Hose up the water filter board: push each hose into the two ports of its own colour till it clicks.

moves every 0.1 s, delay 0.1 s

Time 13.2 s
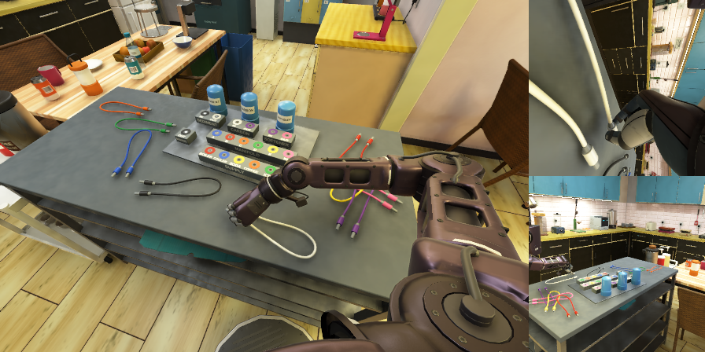C550 R484621318443574536446500416002t513529604i513550606m506537556r492534550l482534545e582575307 E480550

Rt501510497m500500498r500501498l500501498
Rm500501498
Rt501512497i501488496
Rt502514496i502486495r499501499l500501499
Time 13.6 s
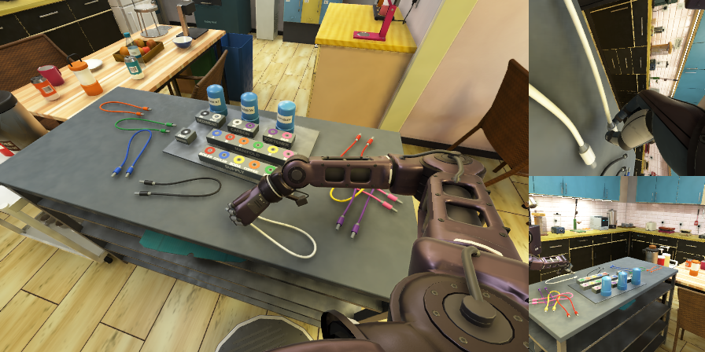C550 R484621318443574536446500416003t513528604i514550606m506537553r492535548l482534543e582575307 E480550

Ri502485495
Rt502514495
R499497500r500501499
R499486501
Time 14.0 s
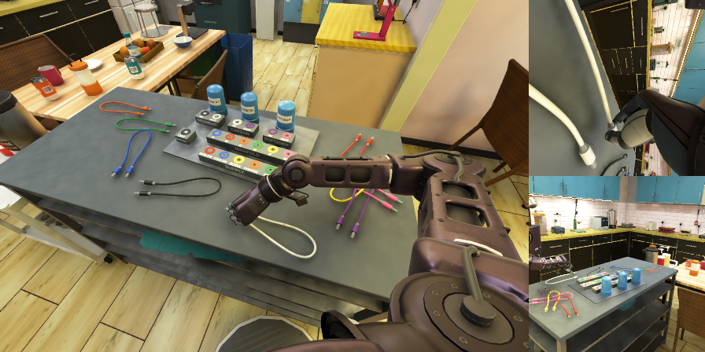C550 R484621318443574536446500416003t513529605i513550606m506538553r491535547l482535543e582575307 E480550

R499474502499501499500
R499469502497506496500
R497470502494511492500e496477509
R497471502491514492500
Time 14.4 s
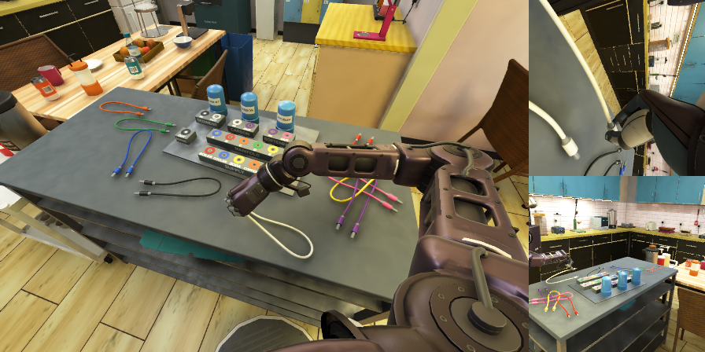C550 R484609319451579537440500420003t513529605i513550606m506538553r491536547l482535542e581568309 E480550

R497471503490515494500
R497472503489515496500
R497473503488514496500
R497473503487514496500
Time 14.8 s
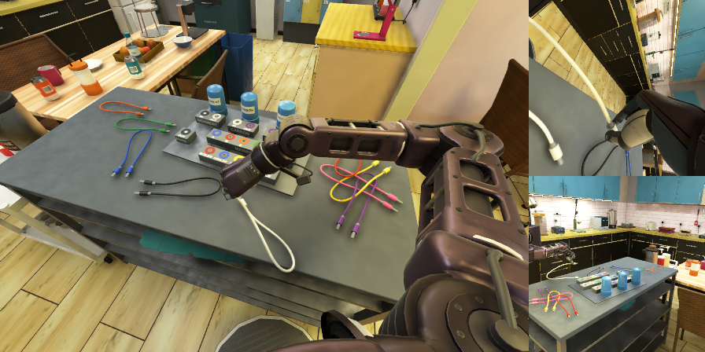C550 R483599320463586534426494434003t513529605i513550606m506538553r491536547l482535542e580563311 E480550

R496473503487514497500
R496473503487514497500
R496473504487513497500
R496473504486513497500
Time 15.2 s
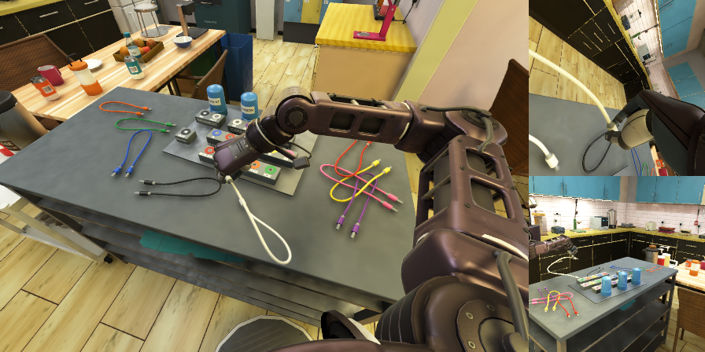C550 R483588322473594523413487452003t513529605i513550606m506538553r491536547l482535542e578557313 E480550

R496474503486513497500
R497475503486512498500
R497474504486512498500e496487502
R497474504485512499500e497485501
